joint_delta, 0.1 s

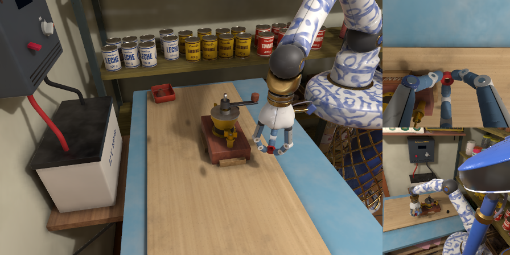R joints -26 41 14 85 -11 55 -17, 495 307 100, 0 0 -100, 50 87 0, 18, tips 0 -15 147, 16 9 146, -15 8 146. Torso joints 554. Base. Camera 771 828 593, -9 -80 -60, -99 14 -5

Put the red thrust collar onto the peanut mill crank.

R529465506470511565466485t500509496i489494494m509494495
